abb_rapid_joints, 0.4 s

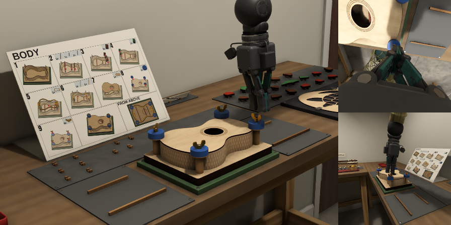R joints 145 32 22 136 -62 -42 80, 485 -194 1017, -11 4 -99, -35 -94 0, 0. Torso joints 710. Base. Camera -67 938 1437, 56 -76 -33, -82 -58 -4
MoveAbsJ [144.6,32.5,21.9,136.3,-61.5,-41.7,80.4], vmax, fine, tool0;
g_MoveTo 0.0;
Set_torso [710.4];
Set_base [0.0,0.0,0.0];

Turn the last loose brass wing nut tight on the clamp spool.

MoveAbsJ [138.7,40.7,26.3,129.6,-46.3,-55.8,65.7], vmax, fine, tool0;
Set_torso [709.3];
Set_base [-0.1,0.0,0.0];
